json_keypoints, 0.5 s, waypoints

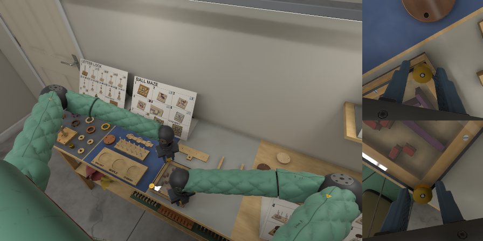R 464 -11 51, 0 0 -100, 76 -64 0, 35. L 631 158 51, 0 0 -100, 74 -68 0, 35. Base. Camera 148 -209 989, 59 34 -73, 47 -88 -4
{"right": {"points": [463.8, -10.6, 170.6, 442.9, 7.2, 50.5, 485.2, -28.5, 50.6]}, "left": {"points": [631.0, 158.6, 170.7, 651.2, 139.7, 50.7, 610.6, 177.0, 50.7]}, "base": [0.0, 0.0, 0.000]}

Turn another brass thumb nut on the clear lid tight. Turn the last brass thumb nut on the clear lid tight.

{"right": {"points": [463.6, -10.7, 171.2, 454.8, -5.6, 51.2, 472.5, -15.8, 51.2]}, "left": {"points": [631.0, 158.8, 170.3, 639.8, 153.6, 50.3, 622.8, 164.3, 50.3]}}
